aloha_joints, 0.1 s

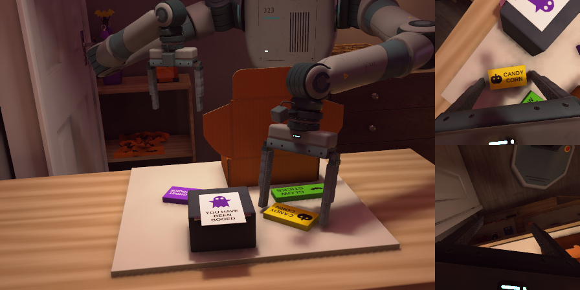R joints 62 50 -50 132 -91 115 -104, 451 -263 138, 0 0 -100, 0 100 0, 128. L joints 82 21 -89 66 78 -73 29, 799 131 33, 23 -7 -97, -31 -95 0, 124. Torso joints 640. Base. Camera 1596 251 470, -89 -31 -35, -31 95 -4
[1.435, 0.374, -1.561, 1.159, 1.353, -1.268, 0.498, 0.97, 1.084, 0.868, -0.865, 2.311, -1.595, 2.011, -1.815, 1.00, 0.640, 0.000, 0.000, 0.000]

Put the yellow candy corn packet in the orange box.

[1.430, 0.374, -1.561, 1.158, 1.349, -1.263, 0.499, 0.97, 1.084, 0.869, -0.865, 2.312, -1.594, 2.011, -1.814, 1.00, 0.640, 0.000, 0.000, 0.000]
